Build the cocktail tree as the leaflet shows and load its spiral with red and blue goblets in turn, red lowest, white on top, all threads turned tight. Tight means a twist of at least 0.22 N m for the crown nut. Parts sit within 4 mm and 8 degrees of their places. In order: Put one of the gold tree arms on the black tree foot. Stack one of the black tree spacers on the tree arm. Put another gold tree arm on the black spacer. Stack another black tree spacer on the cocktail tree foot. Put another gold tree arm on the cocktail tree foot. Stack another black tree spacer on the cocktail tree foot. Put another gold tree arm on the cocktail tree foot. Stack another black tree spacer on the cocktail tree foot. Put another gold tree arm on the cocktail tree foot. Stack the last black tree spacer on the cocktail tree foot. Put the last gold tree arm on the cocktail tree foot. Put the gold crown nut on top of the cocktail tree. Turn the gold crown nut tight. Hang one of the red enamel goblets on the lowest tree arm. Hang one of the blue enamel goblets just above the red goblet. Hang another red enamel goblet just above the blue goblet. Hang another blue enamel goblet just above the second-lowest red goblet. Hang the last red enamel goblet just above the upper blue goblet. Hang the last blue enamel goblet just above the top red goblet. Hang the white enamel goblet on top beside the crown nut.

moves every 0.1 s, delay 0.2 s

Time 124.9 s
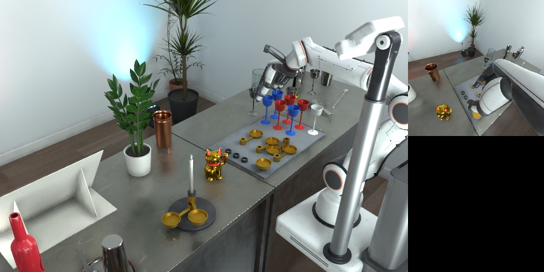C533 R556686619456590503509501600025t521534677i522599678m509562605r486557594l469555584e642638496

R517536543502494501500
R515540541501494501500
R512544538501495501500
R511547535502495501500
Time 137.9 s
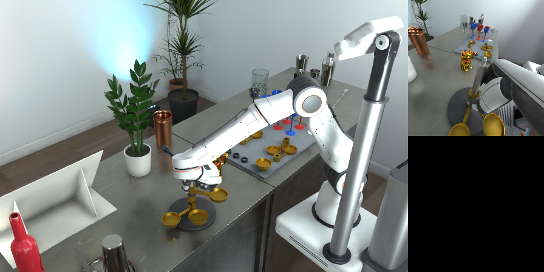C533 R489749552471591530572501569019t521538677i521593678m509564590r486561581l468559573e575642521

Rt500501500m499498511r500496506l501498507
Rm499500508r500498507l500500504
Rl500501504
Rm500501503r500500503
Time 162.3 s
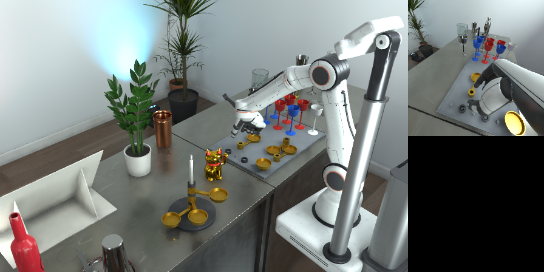C533 R540753658466589532570501571025t522534677i522600679m509562606r486557594l470556585e598635552

R509516517
R507514512
R504508506
hold
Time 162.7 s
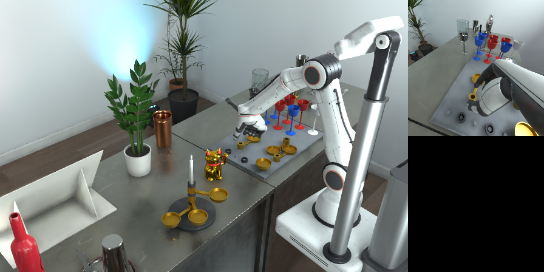C533 R544762666466589532569501572026t521534677i522600679m509562606r486557594l470556585e594638559

R501499500
hold
hold
R501505499
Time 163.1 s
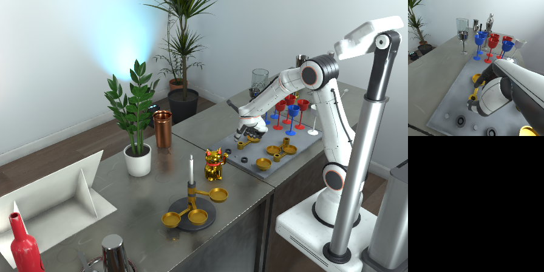C533 R545764668466588533570500572026t521534677i522600679m509562606r486557594l470556585e593640561

R501512500
R501517500
R502517500t500502500i500498500
R502514499t500505500i500494500
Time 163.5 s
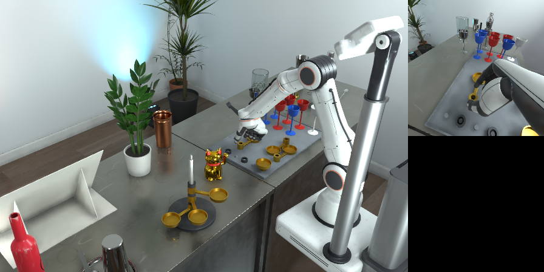C533 R545768668466588533570500572026t521534677i522600679m509562606r486557594l470556585e592641563

R501510499t500505500
R501506499t500505500i500494500
Rt500504500i500494500
Rt500504500i500494500
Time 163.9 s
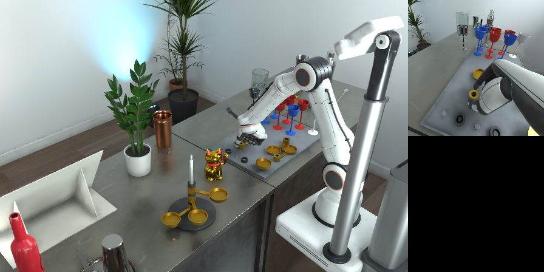C533 R545774668466588533570500572018t522539677i522594679m509562605r486557594l470556585e590643566

Rt499499500i500493500
Ri500493500
Rt500507498i501492497m500500499r500500499l500500499
Rt502520495i503484494m500500496r500500496l500501497
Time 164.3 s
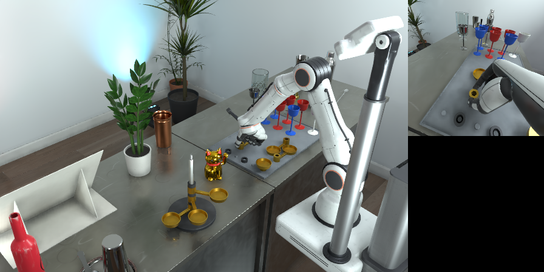C533 R545774668466588533570500572014t521539677i522587679m509562606r486557594l470556585e590643566

Rt503530491i504477490m500499495l501501496
Rt503529491i504475490m500500495r500500496l501501496
R501492499i504474490m500500495r500500496l501501496
R501484499m500500496r500500496
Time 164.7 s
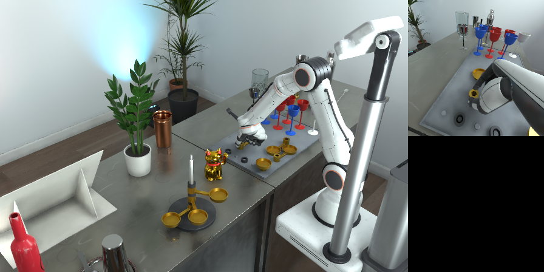C533 R545774668466588533570500572010t522542676i522586678m509562601r486557590l470556581e589643566

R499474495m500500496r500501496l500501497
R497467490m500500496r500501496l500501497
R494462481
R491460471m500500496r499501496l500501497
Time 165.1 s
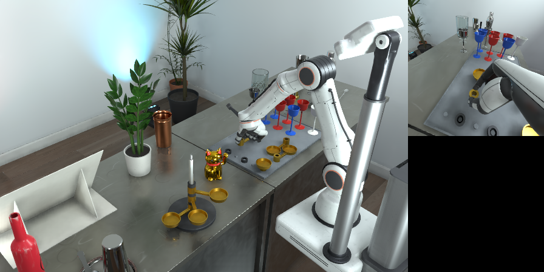C533 R544764666466588533570500572011t522542676i522586678m509562596r486558584l470558576e594639560

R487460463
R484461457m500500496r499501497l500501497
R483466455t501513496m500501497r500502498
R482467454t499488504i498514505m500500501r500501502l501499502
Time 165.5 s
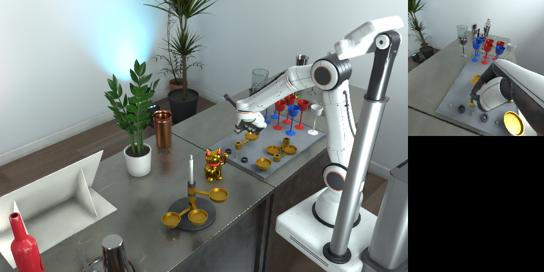C533 R540749654466588534570500571000t523556672i524572673m509562592r486558581l469559574e599634549

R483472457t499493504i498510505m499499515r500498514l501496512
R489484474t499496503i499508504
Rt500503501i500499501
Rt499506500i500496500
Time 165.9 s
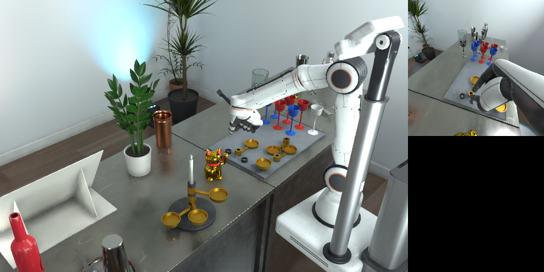C533 R533736635466588534570499571001t522549676i523582678m509561599r486557588l470556580e607630537

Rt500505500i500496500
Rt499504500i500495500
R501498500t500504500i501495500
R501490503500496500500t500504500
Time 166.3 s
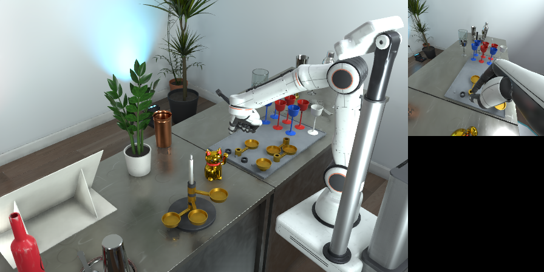C533 R532736634466588533570500572000t521555676i523578678m508562605r486557594l470555584e608630537

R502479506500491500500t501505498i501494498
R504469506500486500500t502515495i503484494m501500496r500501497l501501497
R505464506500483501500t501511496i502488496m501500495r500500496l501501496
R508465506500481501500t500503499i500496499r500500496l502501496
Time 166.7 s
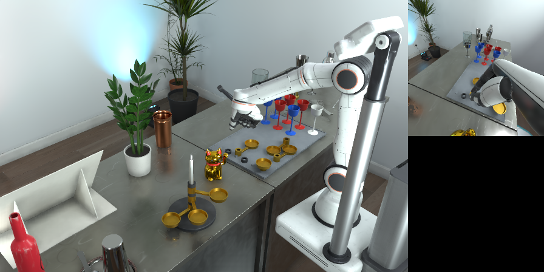C533 R532730636464588529563500578000t521557676i524575678m508562605r486557594l470555584e611630535

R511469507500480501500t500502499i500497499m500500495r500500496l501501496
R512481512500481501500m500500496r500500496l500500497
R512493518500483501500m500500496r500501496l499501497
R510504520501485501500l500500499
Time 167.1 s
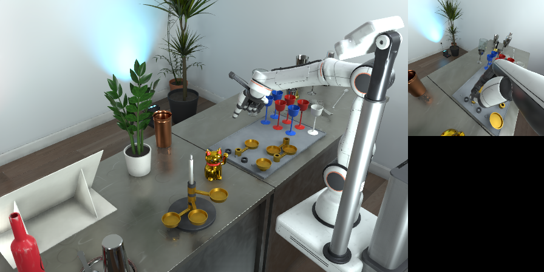C533 R535716638456588517538500593000t521557676i524574678m509562598r486557588l471557579e623629526

R508510518501487501500i500497499r500501499
R506513514501489501500t500503499m500500501
R505512510501491501500
R504512507500492500500
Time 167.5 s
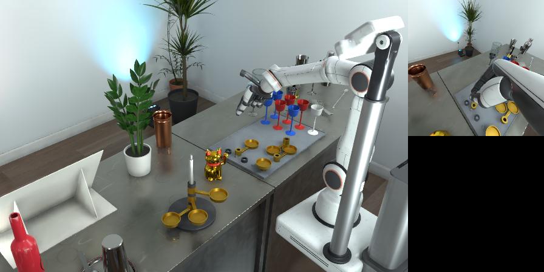C533 R539719646454588507516500599000t521557676i524574678m509562596r486558585l470557577e621629526

R503512506500492500500i501498499r500501501
R502512506500493500500t500497500i500504501m500500502r500500502l500500502
R502511506500493501500t500486500i499516501m500500505r500498504l501498503
R502511505500493501500t500478500i498523500m500500508r500497505l501497504
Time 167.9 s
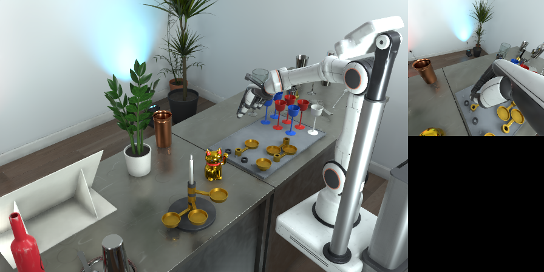C533 R540724649453588501503500600000t521557676i524575678m509562597r486558586l470557577e619629531

R503511504501493500500t500480500i498521500m500500503r500498504l501498504
R502513504501493500500m499500503r500500503
R501514504500493500500m499500502
R502516505500492500500r499501502l500501502
